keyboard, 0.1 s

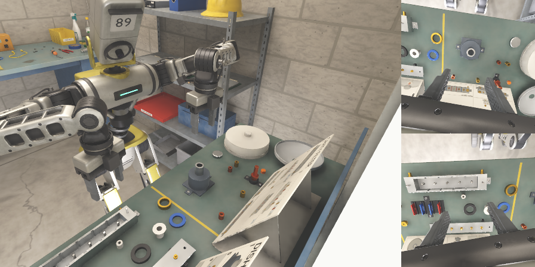R -219 458 449, 0 100 0, 48 0 88, 70. L 26 395 658, 0 100 0, 71 0 70, 65. Base. Camera 668, 2 54 84, 100 -4 0

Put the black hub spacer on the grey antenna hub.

R> d7 f14 s5 e4 L> d18 f11 w10 e3 x39
